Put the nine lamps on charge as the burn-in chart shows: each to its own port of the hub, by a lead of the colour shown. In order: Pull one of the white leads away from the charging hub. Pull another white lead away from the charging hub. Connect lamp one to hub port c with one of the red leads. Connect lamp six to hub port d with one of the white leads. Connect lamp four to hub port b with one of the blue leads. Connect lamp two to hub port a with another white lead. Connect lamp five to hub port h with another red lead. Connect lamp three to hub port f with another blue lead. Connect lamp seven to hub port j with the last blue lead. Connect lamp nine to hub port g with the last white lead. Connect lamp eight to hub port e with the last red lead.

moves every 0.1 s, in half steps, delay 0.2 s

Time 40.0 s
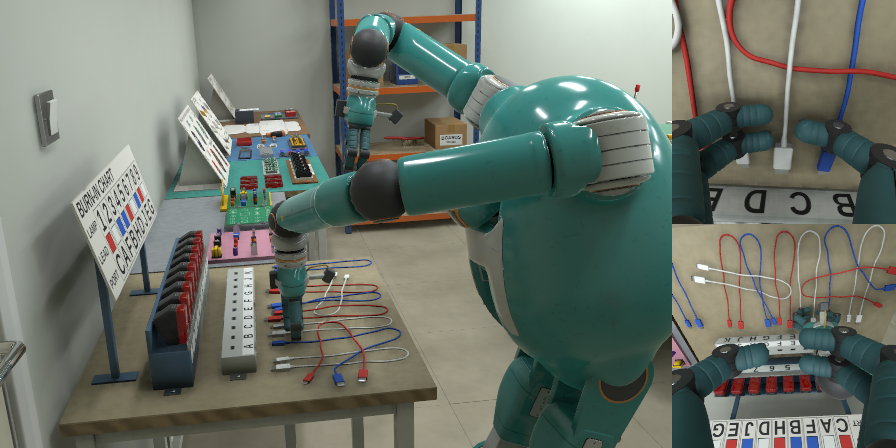C517 R507574581483598498513501401022t500480629i512519631m488519631e529511656 L476647557499600501513501401016t500517629i512484631m488485630e516563498

Lt500495500i500505500m500504500
Li500505500m500505500
Lt500501500i500501500m500501500
Lt500499499i500502499m500502499
Lt500496497i500503498m500503498
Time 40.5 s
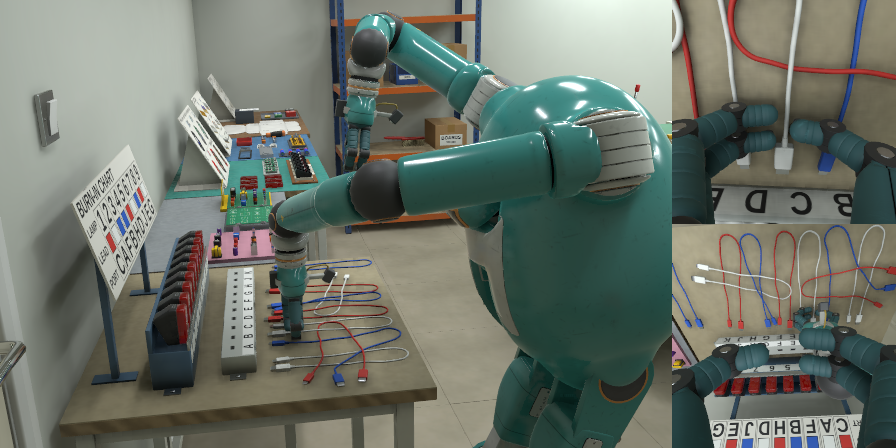C517 R507574581483598498513501401022t500480629i512519631m488519631e529511656 L476647557499600501513501401008t500513629i512488631m488487630e516563498

hold
Li500503499m500503500
Lt500498500m500503500
hold
Lt500498500i500502500m500502500
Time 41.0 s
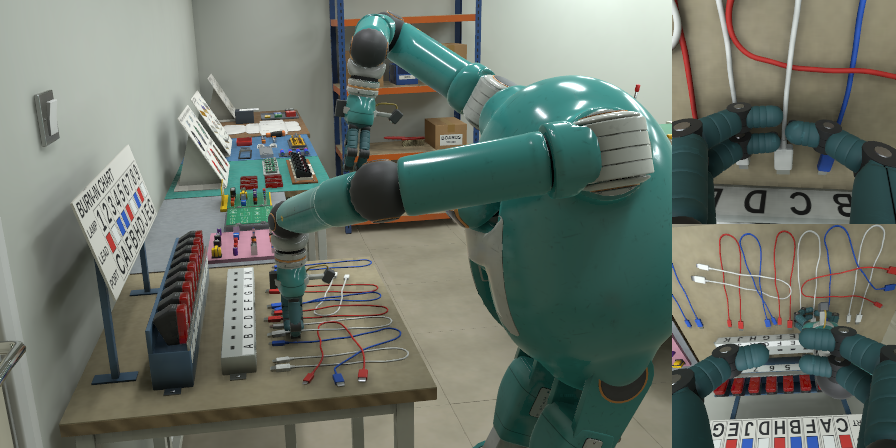C517 R507574581483598498513501401022t500480629i512519631m488519631e529511656 L476647557499600501513501401002t500510627i512491629m488490628e516564498

Lm500502500
hold
Lt500499500i500501500
Lm500501500
Lt500498499i500502499m500502499
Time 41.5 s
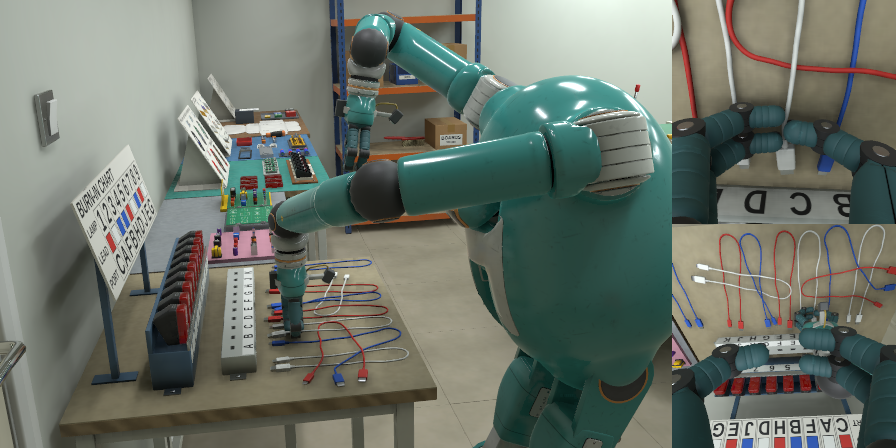C517 R507574581483598498513501401022t500480629i512519631m488519631e529511656 L476648557499600501513501401000t500508627i512493629m488492629e516564498

Lt500497499m500503500
Li500503499
hold
Lt500497499m500503499
Li500503499
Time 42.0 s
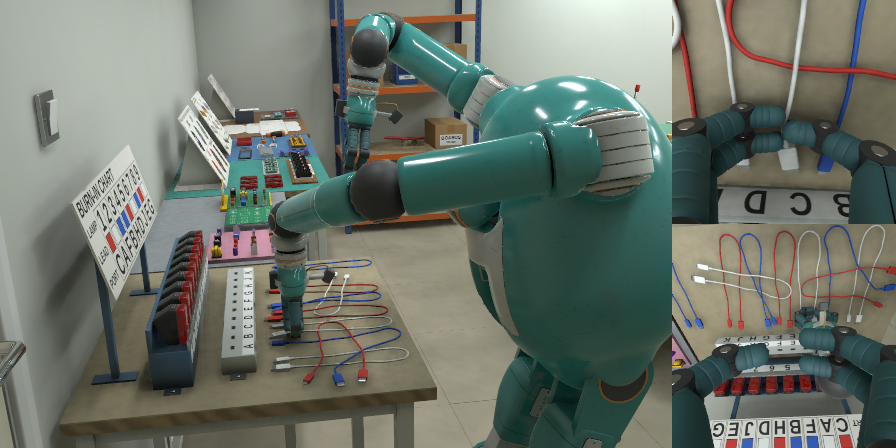C517 R507574581483598498513501401022t500480629i512519631m488519631e529511656 L476648557499600501513501401000t500508628i512493629m488493629e516564498

hold
Lt500499500i500501500m500502500
hold
Li500501500
Lt500498499
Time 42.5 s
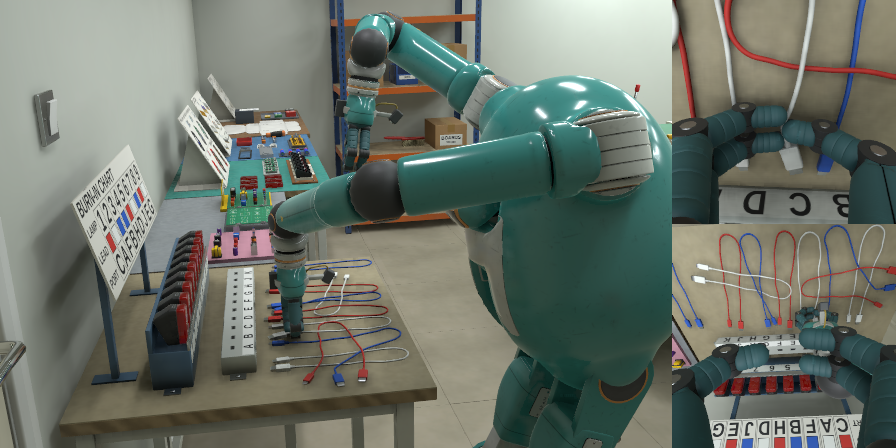C517 R507574581483598498513501401022t500480629i512519631m488519631e529511656 L476648557499600500514501401000t500507628i512494629m488493629e516564499

L500500500
L500494500
L500484500
L498478500
L500480498t500499500
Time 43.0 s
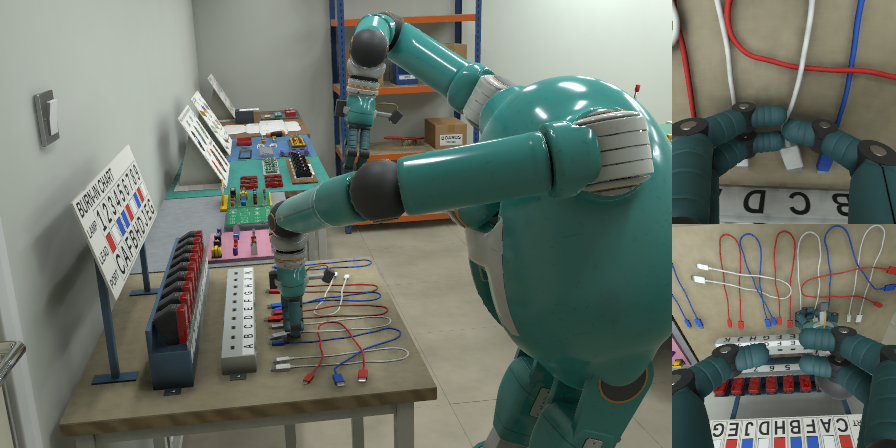C517 R507574581483598498513501401022t500480629i512519631m488519631e529511656 L476647556499600500514500401000t500507629i512494630m488493630e516563498

L505484491500488500500
L509486479500472500500
L515490466500456500500
L522494458500444498500e496478451
L530498457500438498500
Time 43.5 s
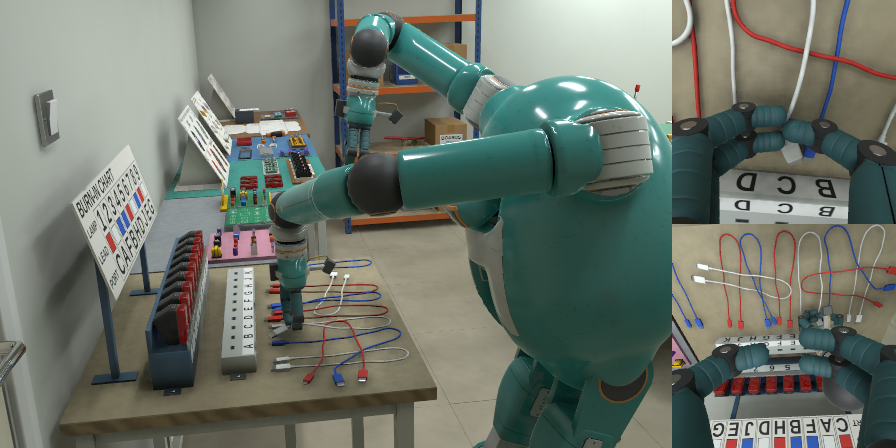C517 R507574581483598498513501401022t500480629i512519631m488519631e529511656 L477642554499600500524500403000t500507629i512494630m488494630e515560494

L533498460498434500500
L539500467500432500500t500498499
L542502471500432500500i500502499
L546506474500432498500t500497499m500502499e504488468
L545510480500434498500t500497498i500503499
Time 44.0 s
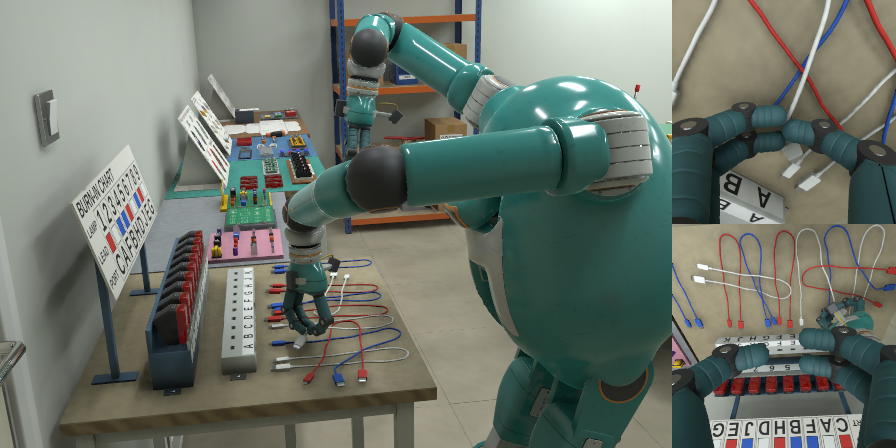C517 R507574581483598498513500401022t500480629i512519631m488519631e529511656 L485641543499600500574501432000t500507629i512494630m488494630e515555481

L532512490500454500500t500497498m500503499
L515516494498476498500t500496497i500504498m500504498
L504514499t500498499i500503499m500502499
L502514500500498500500i500501500m500501500
hold
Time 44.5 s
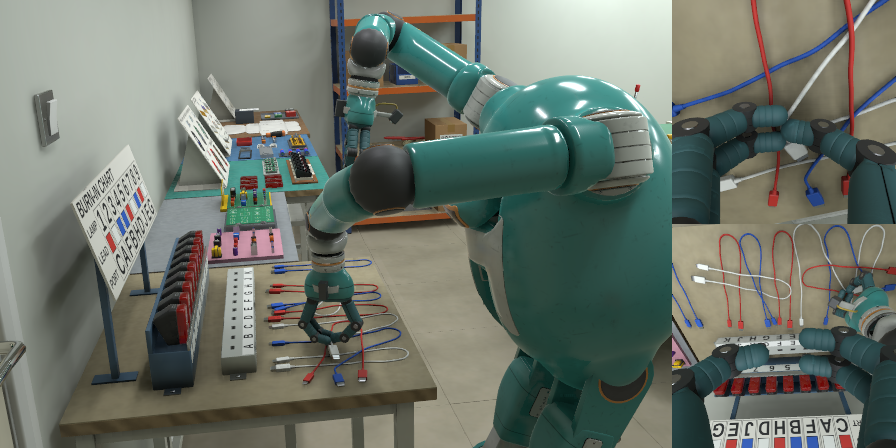C517 R507574581483598498513501401022t500480629i512519631m488519631e529511656 L494643539500600500596500473000t500507629i512494630m488494630e516554475

Li500502499
hold
hold
hold
Rt500502500i500499500m500499500 Lt500500499i500500499m500500499
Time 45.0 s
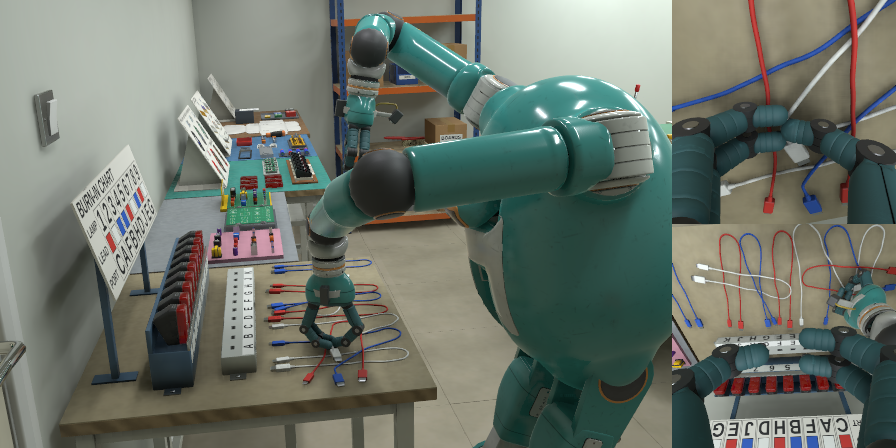C517 R507574581483598498513501401022t500480629i512519631m488519631e529511656 L494646539500600500597500475000t500507629i512495631m488495630e516555475

Rt500505499i500497499m500497499 Lt500505500i500495500m500494500
Rt500503499i500499499m500499499 Lt500511501i500488501m500488501
Rt500504498i500496498m500496498 Lt500513501i500487500m500487501
Rt500498501i500500501m500500501 Li500491500
Lt500504500
